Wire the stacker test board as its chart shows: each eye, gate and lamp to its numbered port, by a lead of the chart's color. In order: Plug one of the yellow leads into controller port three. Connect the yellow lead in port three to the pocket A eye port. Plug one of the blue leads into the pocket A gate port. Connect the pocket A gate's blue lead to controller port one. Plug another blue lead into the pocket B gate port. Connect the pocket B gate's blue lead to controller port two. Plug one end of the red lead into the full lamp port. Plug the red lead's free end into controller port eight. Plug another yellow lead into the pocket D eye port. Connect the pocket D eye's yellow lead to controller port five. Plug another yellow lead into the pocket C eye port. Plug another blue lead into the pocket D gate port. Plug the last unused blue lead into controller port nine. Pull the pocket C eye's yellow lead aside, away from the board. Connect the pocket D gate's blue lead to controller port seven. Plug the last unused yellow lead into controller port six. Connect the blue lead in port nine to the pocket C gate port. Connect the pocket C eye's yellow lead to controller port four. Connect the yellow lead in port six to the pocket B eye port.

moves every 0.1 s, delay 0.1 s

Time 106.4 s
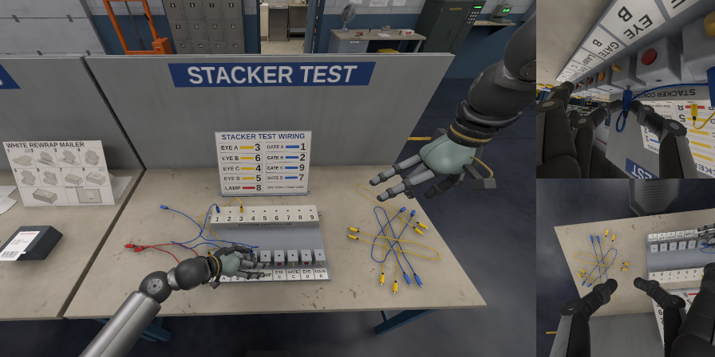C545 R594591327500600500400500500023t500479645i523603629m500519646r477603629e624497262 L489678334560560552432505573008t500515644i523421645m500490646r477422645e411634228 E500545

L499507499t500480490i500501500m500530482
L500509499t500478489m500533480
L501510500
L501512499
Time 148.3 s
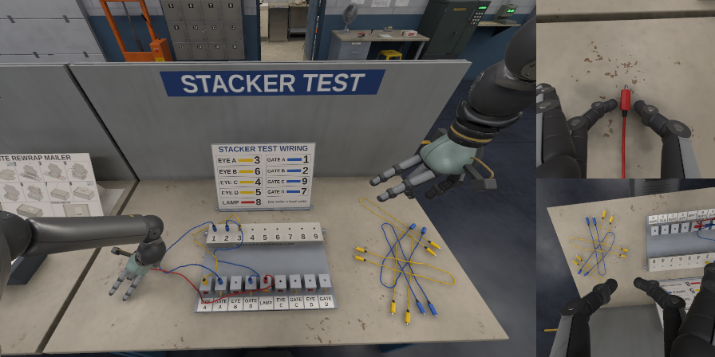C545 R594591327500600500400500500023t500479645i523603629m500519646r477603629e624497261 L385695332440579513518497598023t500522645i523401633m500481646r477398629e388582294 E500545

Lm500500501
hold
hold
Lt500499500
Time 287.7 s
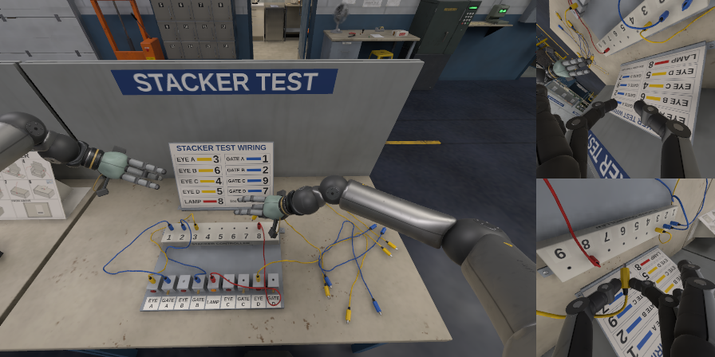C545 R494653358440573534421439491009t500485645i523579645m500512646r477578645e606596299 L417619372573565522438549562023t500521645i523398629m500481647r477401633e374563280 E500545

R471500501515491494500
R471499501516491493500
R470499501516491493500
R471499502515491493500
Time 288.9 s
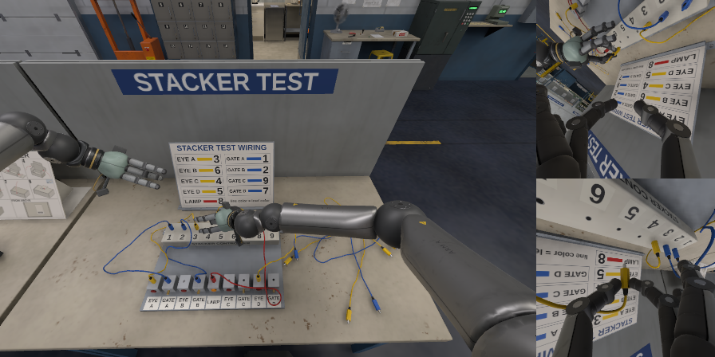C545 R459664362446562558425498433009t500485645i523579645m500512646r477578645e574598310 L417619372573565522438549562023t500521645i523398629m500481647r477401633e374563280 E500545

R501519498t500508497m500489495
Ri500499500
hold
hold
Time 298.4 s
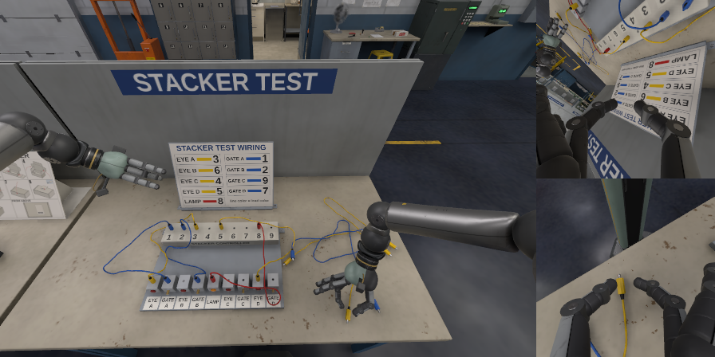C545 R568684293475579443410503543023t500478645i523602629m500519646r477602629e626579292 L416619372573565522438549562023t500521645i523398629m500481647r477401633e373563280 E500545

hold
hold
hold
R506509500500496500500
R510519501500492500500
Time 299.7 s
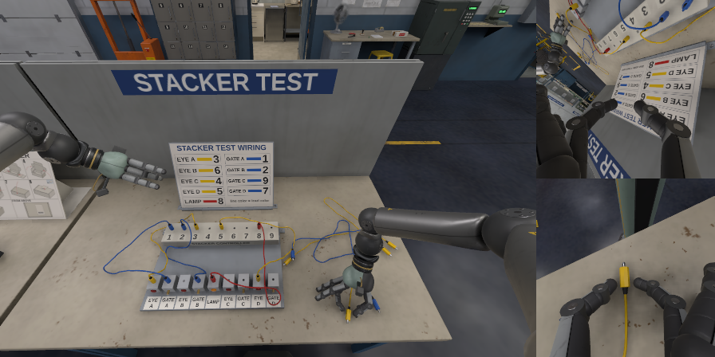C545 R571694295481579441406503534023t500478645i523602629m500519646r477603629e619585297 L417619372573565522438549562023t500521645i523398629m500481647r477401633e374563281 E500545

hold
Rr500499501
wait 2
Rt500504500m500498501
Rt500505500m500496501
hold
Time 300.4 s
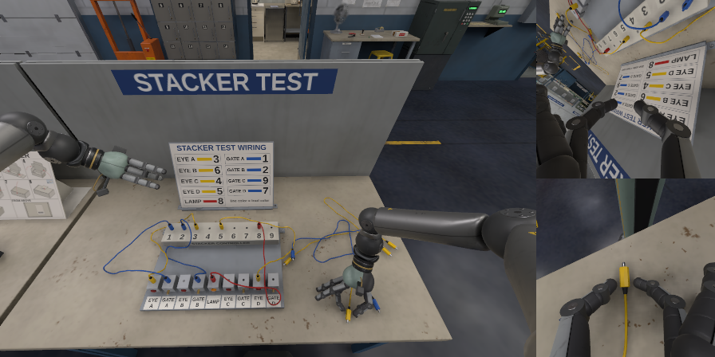C545 R571694295481578441406503534023t500478645i523602629m500519646r477603629e619585297 L417619372573565522438549562023t500521645i523398629m500481647r477401633e374563281 E500545

Rt500506499m500495500
R502505498t500506500m500495500
Rt500506500m500495500
Rm500495500
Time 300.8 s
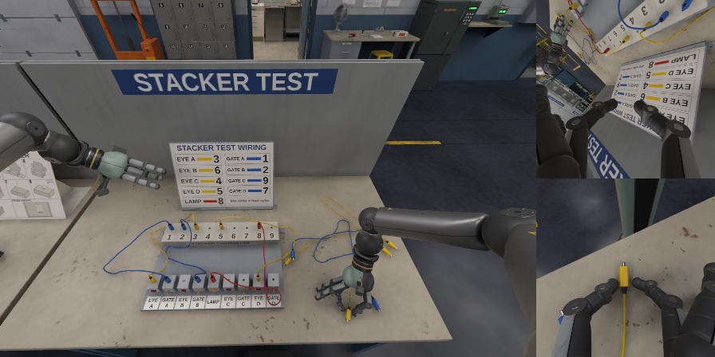C545 R571694295481578441406503534017t500482645i523602629m500516647r477603629e620585297 L417619372573565522438549562023t500521645i523398629m500481647r477401633e374563281 E500545

Rt500506500m500495500
Rt500506500m500499500
Rt500505498i500500501m500494498
Rt500511495i500497503m500484493r500495504
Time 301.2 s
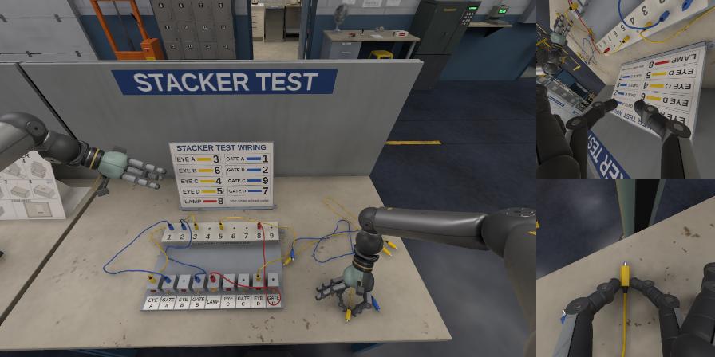C545 R572694295481578441406503534012t500484646i523602629m500514647r477603629e619585297 L417619372573565522438549562023t500521645i523398629m500481647r477401633e374563281 E500545

Rt500517492i500494505m500476488r500494505
Rt500518492i500494505m500476487
Ri500494505r500494505
Ri500494505m500477488
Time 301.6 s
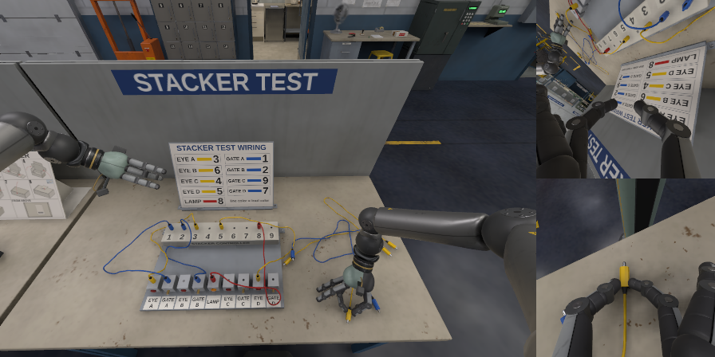C545 R572694295481579441406503534008t500485645i523597634m500511646r477602629e619585297 L417619372573565522438549562023t500521645i523398629m500481647r477401633e374563281 E500545

Ri500493505r500494505
Ri500493505
R499498499501500500500i500494504r500494505
R496486499503499501500i500494504
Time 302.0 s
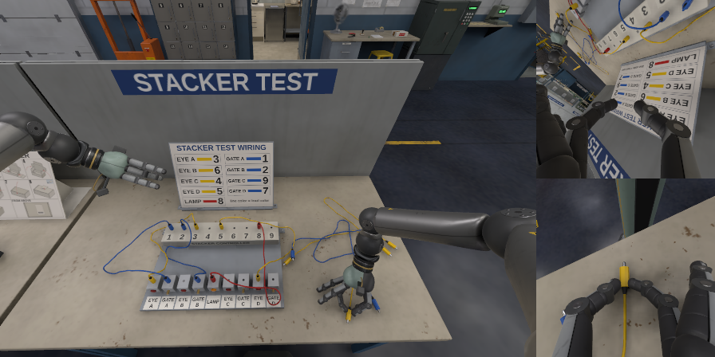C545 R571694295481579441406503534008t500485645i523590639m500510646r477602630e620584296 L417619372573565522438549562023t500521645i523398629m500481647r477401633e374563281 E500545

R491473499506498504500r500494505
R485466501510497507500t500512495m500484492r500494505
R479465501513497508500t500508497m500490496r500493505
R474468503515496508500r500493505e516482489
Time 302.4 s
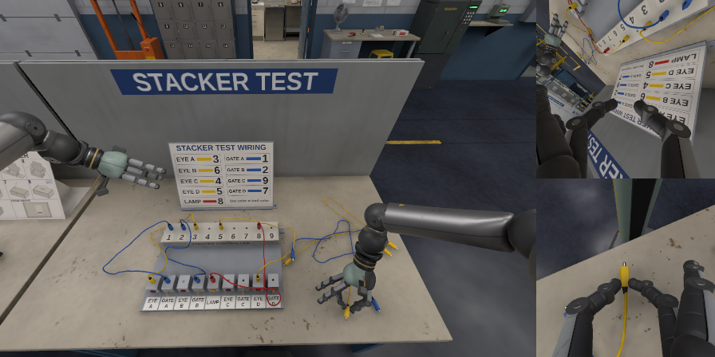C545 R567685295478583448405495531008t500485645i523585642m500511646r477595635e626579291 L417619371573565522438549562023t500521645i523398629m500481647r477401633e374562280 E500545

R472471503516495507500r500493504e512485491
R471473504516495507500m500488495r500493504e509488493
R471474504515495507500
R470474503516495507500t500507497r500494503
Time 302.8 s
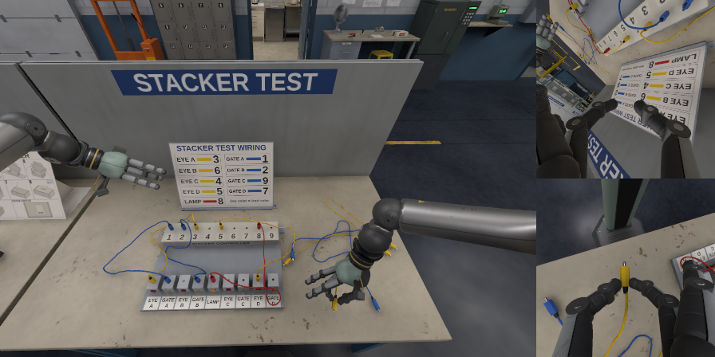C545 R553671297471591469405476519009t500485645i523585642m500512646r477586641e633571286 L417619372573565522438549562023t500521645i523398629m500481647r477401633e374563280 E500545

R469477503516495506500
R467480504517494505500r500495502
R465486504517494504500r500496502
R461492504517494504500
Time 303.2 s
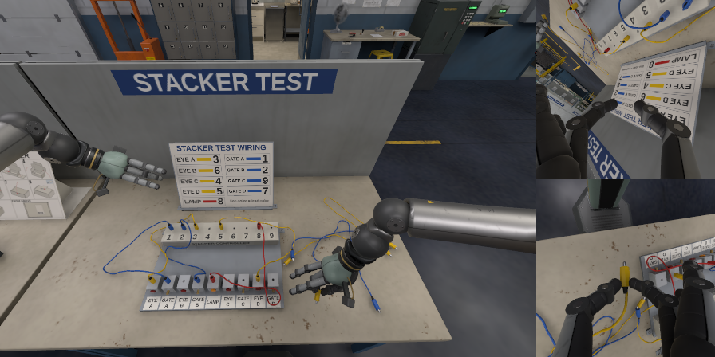C545 R541662299466593487406466506009t500485645i523585642m500512646r477581644e633571287 L417619372573565522438549562023t500521645i523398629m500481647r477401633e374563280 E500545

R461497505517495503500
R461499505517495502500e476512522
R462500504517495502500t500509497m500486494r500499500e473512522
R462501504518494501500m500487494
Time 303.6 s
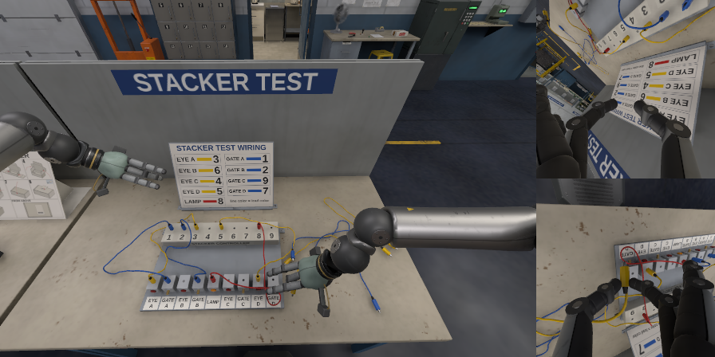C545 R522660303461592510408462487009t500485645i523585642m500512646r477578645e622576297 L417619372573565522438549562023t500521645i523398629m500481647r477401633e374563280 E500545

R462501504518495501500
R461500504518495500500t500507497m500488495
R462500505518495499500t500509497m500486494
R462501505518495499500t500511496m500483493
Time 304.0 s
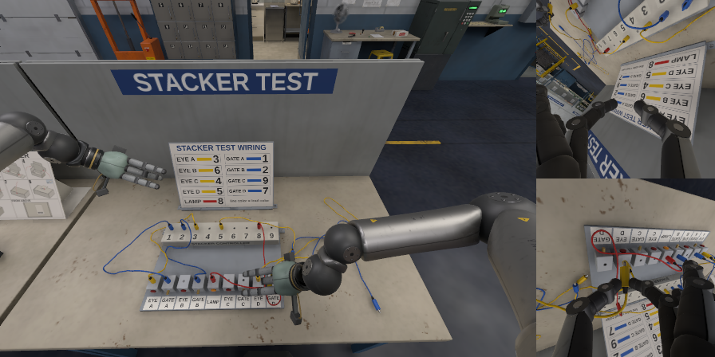C545 R505660305459586530410467470009t500485645i523585642m500512646r477577645e606585306 L417619372573565522438549562023t500521645i523398629m500481647r477401633e374562280 E500545

R462501504518496498500t500509497m500486494e455516514
R462500504518496498500m500487495e451511513
R461500505518496497500t500507497m500488495e450508512
R462502505517497497500t500509497m500486494e447503511
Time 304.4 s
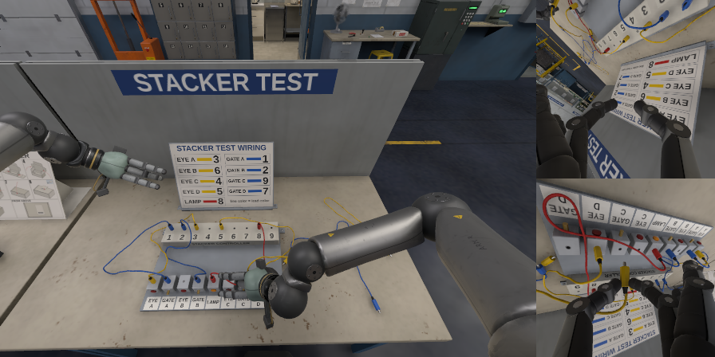C545 R490660308458578547412478458009t500485645i523585642m500511646r477577645e591590310 L417619372573565522438549562023t500521645i523398629m500481647r477401633e374563280 E500545

R465508503517497497500m500487494e440490513
R470517502517497496500t500508497m500488495e433483512
R479522502514498497500m500487494
R489521501509499498500t500510496m500484493
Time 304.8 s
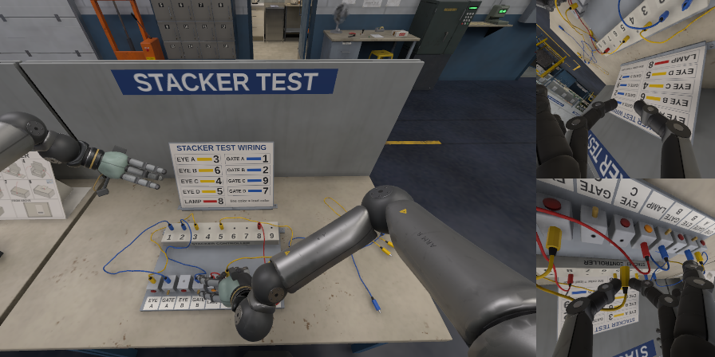C545 R473666311460564565413496450009t500485645i523585642m500512646r477577645e559587315 L417619372573565522438549562023t500521645i523398629m500481647r477401633e374563280 E500545

R498515500504499499500t500512495m500482491
R502507499t500511495m500485493
R502501499500500500500t500508497m500489496
hold
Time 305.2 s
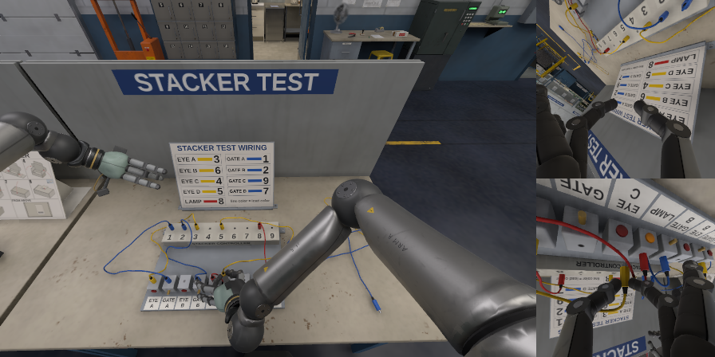C545 R472672311460561569414500449008t500485645i523585642m500511646r477577645e553585315 L417619372573565522438549562023t500521645i523398629m500481647r477401633e374563280 E500545

Rt500508497
hold
hold
hold
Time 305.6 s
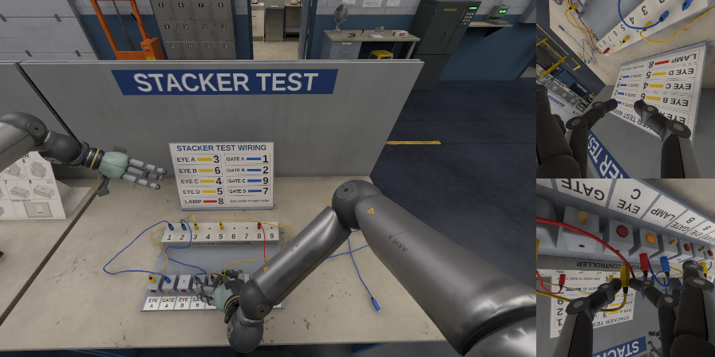C545 R471671311460561569414501449009t500485645i523585642m500512647r477577645e553585315 L417620372573565522438549562023t500521645i523398629m500481647r477401633e374563280 E500545

hold
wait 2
R502499499
hold
hold
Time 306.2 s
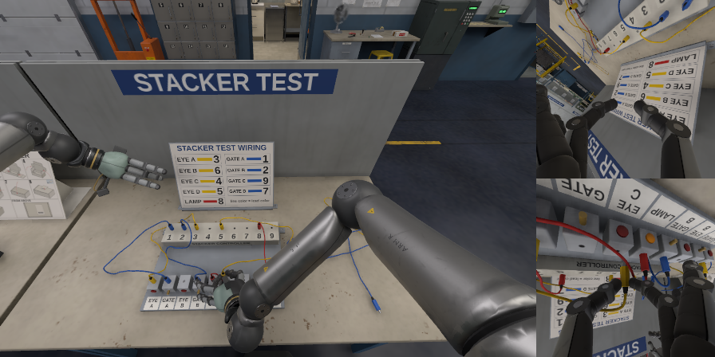C545 R472671311460561569414500449009t500485645i523585642m500512647r477577645e553585315 L417619372573565522438549562023t500521645i523398629m500481647r477401633e374563280 E500545

hold
R506501500500500499500
R510502501
R509504500499500499500
R504505498
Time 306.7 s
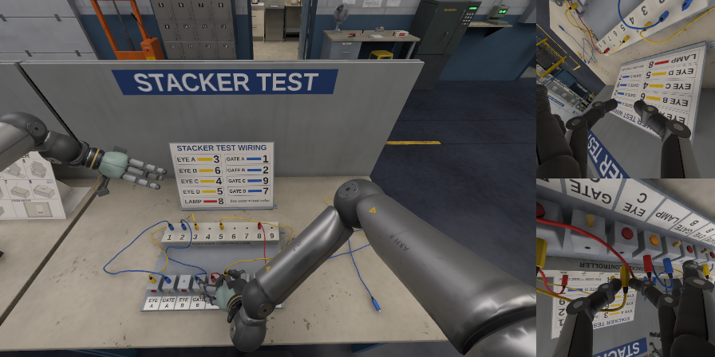C545 R474672312461561569414501450009t500485645i523585642m500512647r477577645e554585315 L417619372573565522438549562023t500521645i523398629m500481647r477401633e374563280 E500545

R502504498
hold
hold
hold
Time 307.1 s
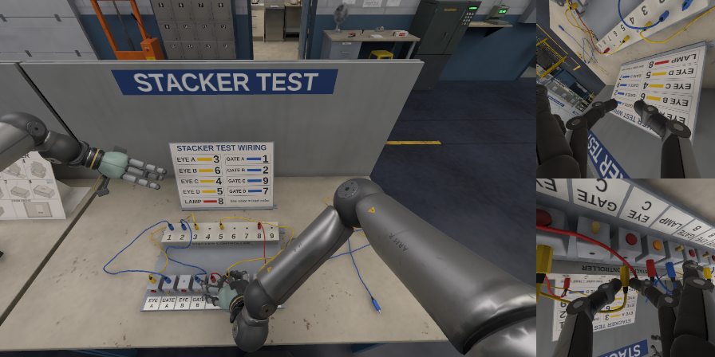C545 R475674311461562568414501450009t500485645i523585642m500512647r477577645e553585315 L417619372573565522438549562023t500521645i523398629m500481647r477401633e374563280 E500545

hold
R498499498
R495499498
hold
R499499499
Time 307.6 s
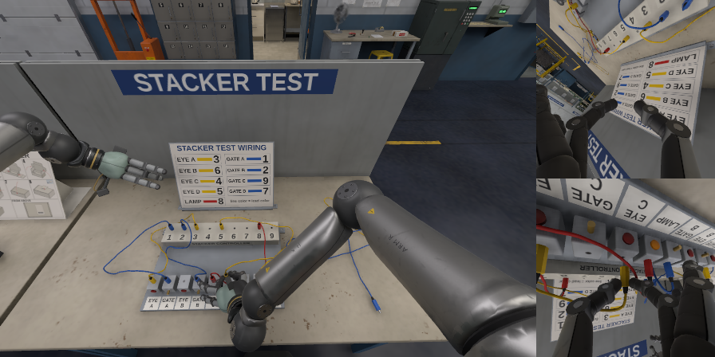C545 R473674311461562568414501449009t500485645i523585642m500512647r477577645e553586315 L417619372573565522438549562023t500521645i523398629m500481647r477401633e374563280 E500545

hold
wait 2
R503501497
R505503496
R504504497
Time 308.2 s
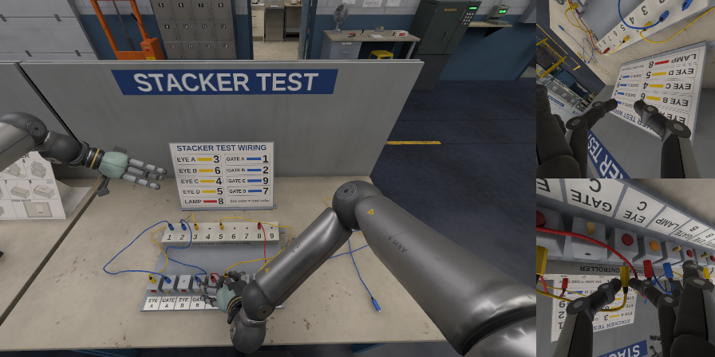C545 R474674311461562568414501450009t500485645i523585642m500512647r477577645e553586315 L417619372573565522438549562023t500521645i523398629m500481647r477401633e374563280 E500545

R503504499
hold
R501500499500500499500
hold
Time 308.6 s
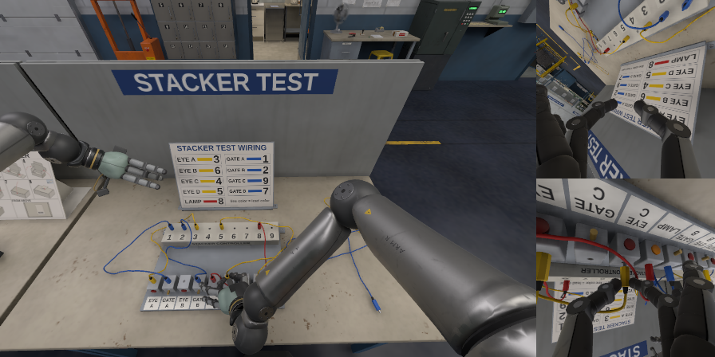C545 R474676311461562568414501449009t500485645i523585642m500512647r477577645e552585315 L417619372573565522438549562023t500521645i523398629m500481647r477401633e374563280 E500545

hold
Rt500509496m500486494
Rt500508497m500489495
Rt500509497m500488495
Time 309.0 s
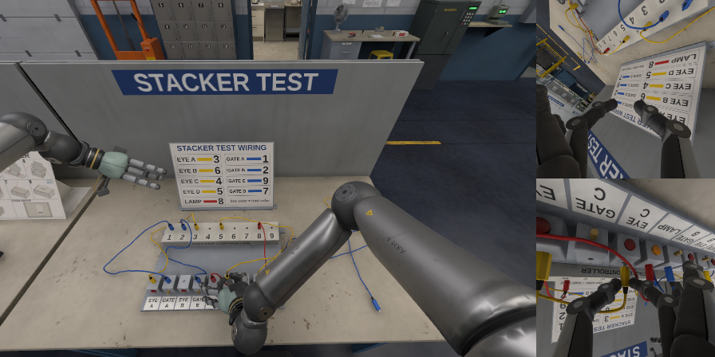C545 R474676311462562568414502450009t500486645i523585642m500512647r477577645e552586315 L417619372573565522438549562023t500521645i523398629m500481647r477401633e374563280 E500545

Rt500508497m500489495
hold
R501497499t500509496m500486494
R501495499t500508497m500489495
R501496500
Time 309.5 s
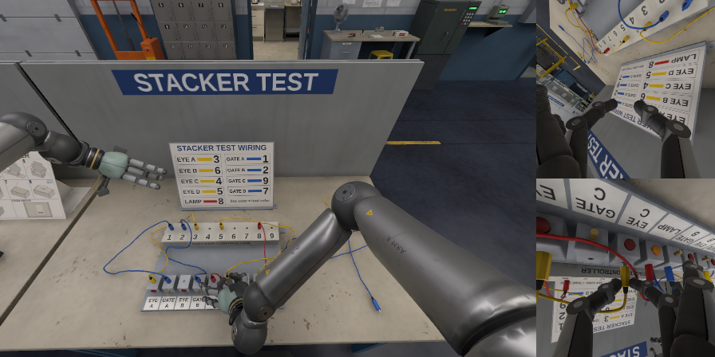C545 R474675311462563568414502449009t500486645i523585642m500512646r477577645e553586315 L417619372573565522438549562023t500521645i523398629m500481647r477401633e374563280 E500545

R502498500
R502500500
R501502500
R501503499
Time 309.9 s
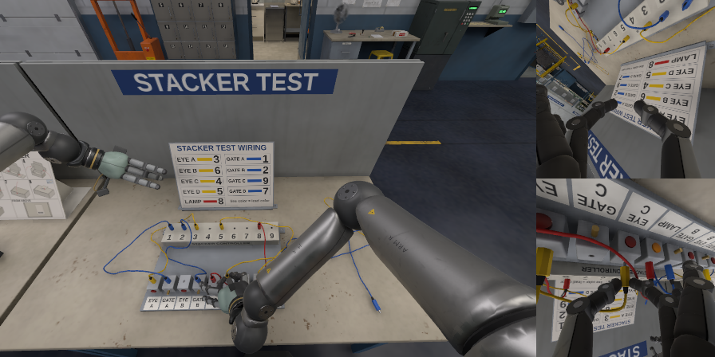C545 R475675311462563568414502450009t500486645i523585642m500512646r477577645e553586315 L417619372573565522438549562023t500521645i523398629m500481647r477401633e374563280 E500545

R501502499
hold
hold
Rm500487495
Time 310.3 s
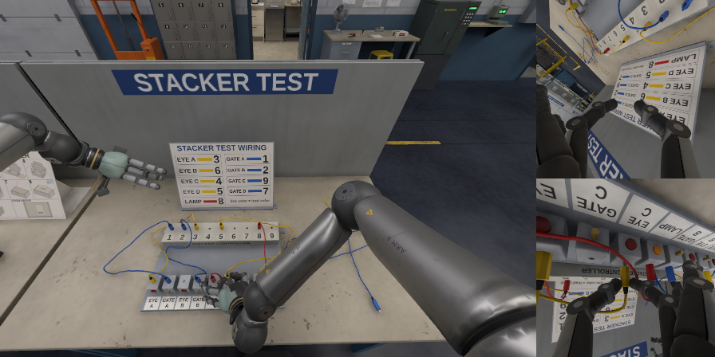C545 R475676311462562568414502450009t500486645i523585642m500512646r477577645e553586315 L417619372573565522438549562023t500521645i523398629m500481647r477401633e374563280 E500545

Rm500489496
hold
Rt500509497m500486495
Rt500511496m500484493
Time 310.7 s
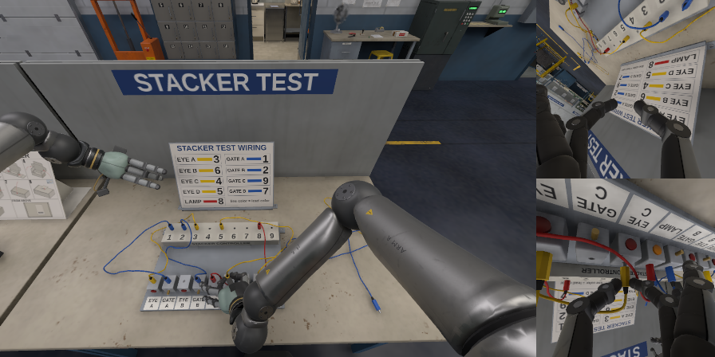C545 R475676311462562568414502450009t500486645i523585642m500512646r477577645e553586315 L417619372573565522438549562023t500521645i523398629m500481647r477401633e374563280 E500545

Rt500512495m500481492
R501500499t500516493i500501499m500476488r500501500
R501502499501500501500t500523488m500466480
R501503499t500524487m500465478
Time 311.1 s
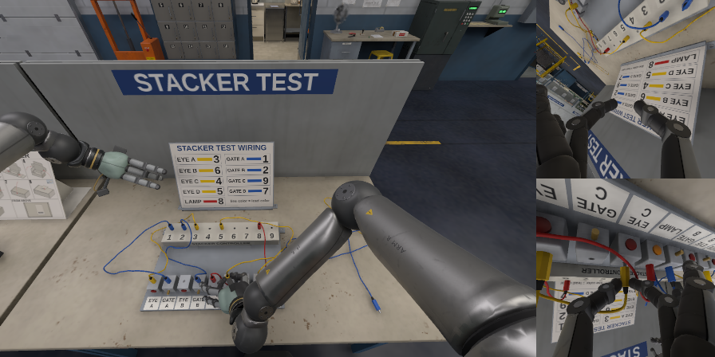C545 R474676311461562568414502450007t500487645i523585642m500511646r477578645e551585315 L417619372573565522438549562023t500521645i523398629m500481647r477401633e374563280 E500545

R501504499502500500500i500498501
R501505499i500497502r500499500
R501506499501500500500i500496502
R501508501
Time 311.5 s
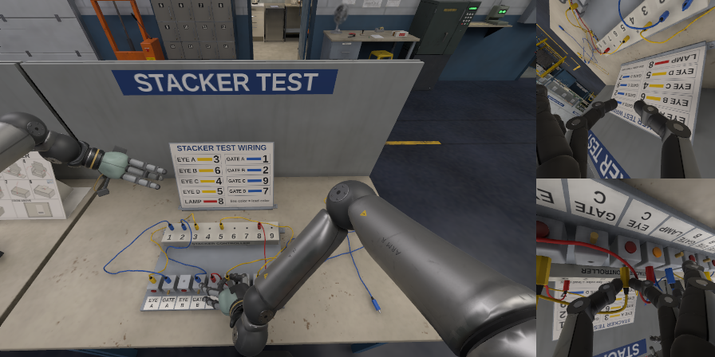C545 R474677311461560570414502450006t500487644i523584643m500511646r477578645e550585315 L417619372573565522438549562023t500521645i523398629m500481647r477401633e374563281 E500545

R500510501
R500511501
Ri500498501
R501507501
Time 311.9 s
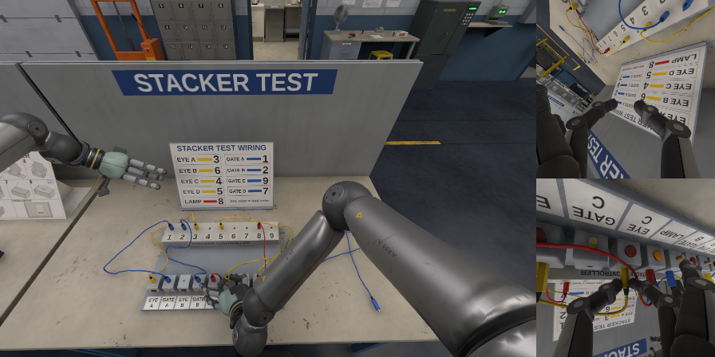C545 R474679311461560570414502450006t500487644i523581644m500511646r477577645e547585315 L417619372573565522438549562023t500521645i523398629m500481647r477401633e374563281 E500545

hold
hold
hold
R501503500m500466479
R501499499t500516492i500506497m500474486r500507497
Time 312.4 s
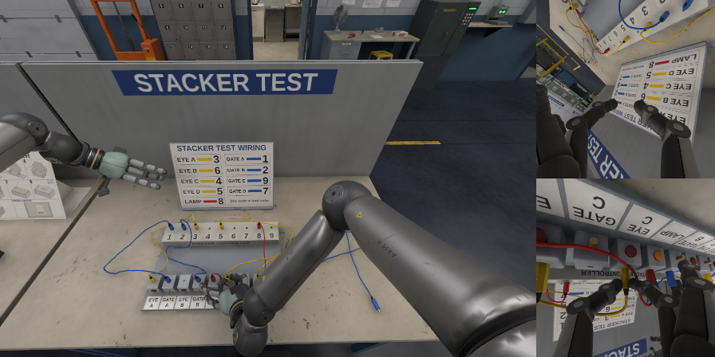C545 R474679311461560570414502450006t500487644i523580645m500511646r477577645e547585315 L417620372573565522438549562023t500521645i523398629m500481647r477401633e374563281 E500545

R501499499t500502498i500516490m500493496r500517491
Rt500493501i500517489m500506500r500519489
R501499499t500492501i500513491m500509501r500516490
Rt500492501i500511491m500509501r500511492
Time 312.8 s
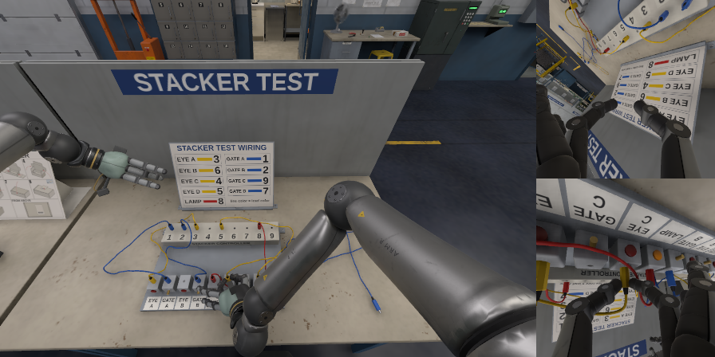C545 R475678310461561569414502450012t500484644i523593636m500514646r477594637e549585314 L417619372573565522438549562023t500521645i523398629m500481647r477401633e374563280 E500545

Rm500508501r500507494
R502499498499500500500t500498500
R507498489496500498500m500504500
R512496479492500496500m500502500
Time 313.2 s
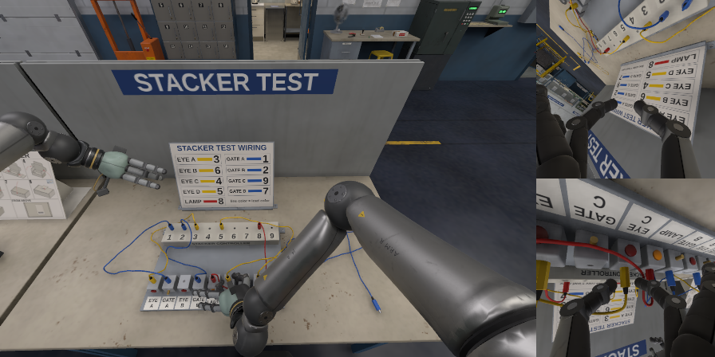C545 R475678310461561569414502450025t500478645i523601630m500521647r477602630e549585314 L417619372573565522438549562023t500521645i523398629m500481647r477401633e374563280 E500545

R513493477490500494500
R512489479489500494500m500499500
R511487482490500494500m500497500
R507485488492499495500
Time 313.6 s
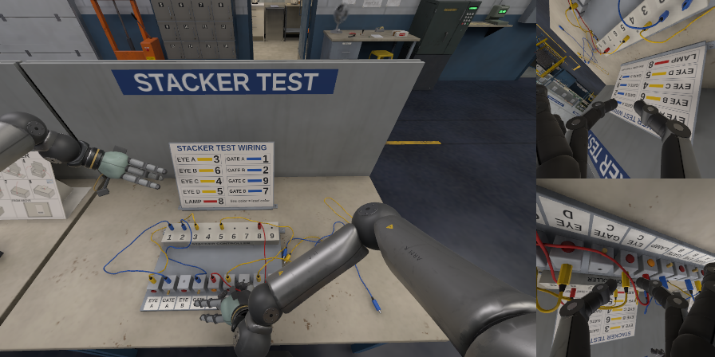C545 R479674301467574558414502449027t500478645i523602629m500523647r477603629e574608303 L417619372573565522438549562023t500521645i523398629m500481647r477401633e374563280 E500545

R503482494494499497500
R500480497495500498500
R502479498496501497500m500499500e498550422
R504468503e486540422
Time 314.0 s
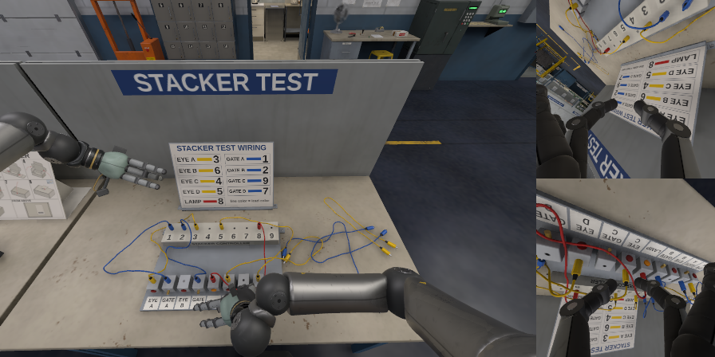C545 R480667299471581550414501448024t500478645i523602629m500520647r477603629e580633272 L417620372573565522438549562023t500521645i523398629m500481647r477401633e374563280 E500545

R506454510501502500500
R508449517503503501500
R511453524504504501500
R516469536505506501500
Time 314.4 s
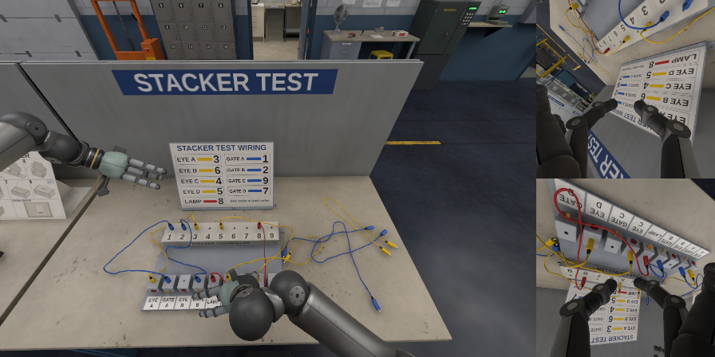C545 R484649305473581552413502451023t500478645i523602629m500520646r477603629e567642246 L417619372573565522438549562023t500521645i523398629m500481647r477401633e374563281 E500545

R522487545506508501500
R526496548507509502500
R528497549508508503500
R528498548508508503500
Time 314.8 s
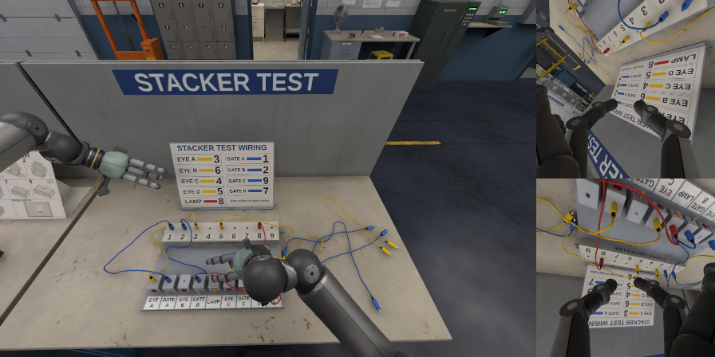C545 R494643324478576561408504461023t500478645i523602629m500520646r477603629e577638259 L417620372573565522438549562023t500521645i523398629m500481647r477401633e375563281 E500545

R527497546508508503500
R527491544507508504500
R527484543507507504500
R525475538507506504500
